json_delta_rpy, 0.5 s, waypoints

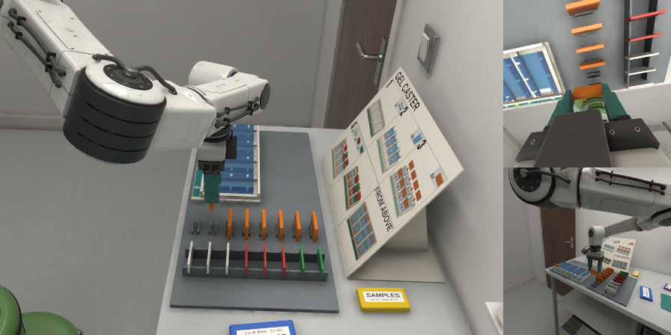R 637 -4 106, 1 -1 -100, -1 -100 1, 55. Base. Camera 686 -802 707, 3 82 -57, 100 0 5

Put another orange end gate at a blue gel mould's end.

{"arm": {"position": {"x": -16.1, "y": 201.2, "z": 8.7}, "rotation": {"roll": -2.7, "pitch": 0.1, "yaw": -0.1}, "grip": 0.52}, "base": {"forward": 0.0, "left": 0.1, "turn_left": 0.0}}
